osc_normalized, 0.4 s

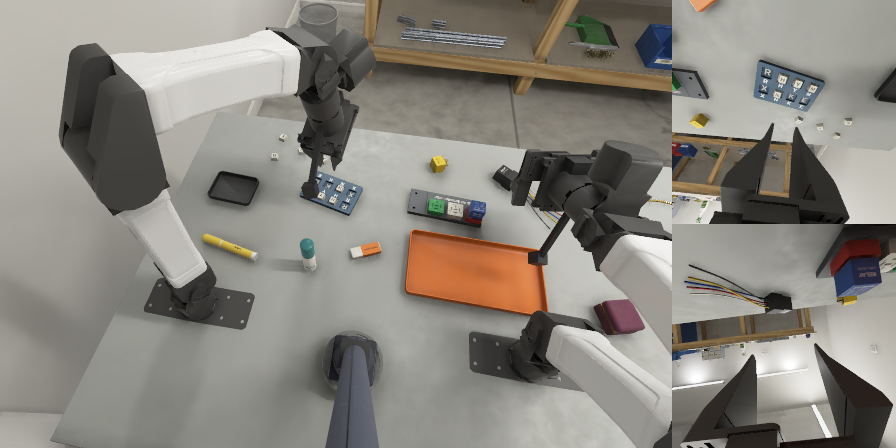R 358 -294 110, 89 8 -46, -12 99 -5, 75. L 336 103 120, 35 -6 -94, 16 99 -1, 26. Camera -93 12 629, 50 9 -86, 17 -99 0

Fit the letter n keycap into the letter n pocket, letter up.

[0.000, 0.000, 0.000, 0.000, 0.000, 0.000, -1.00, -0.036, 0.027, -0.011, 0.028, 0.038, 0.002, 0.30]
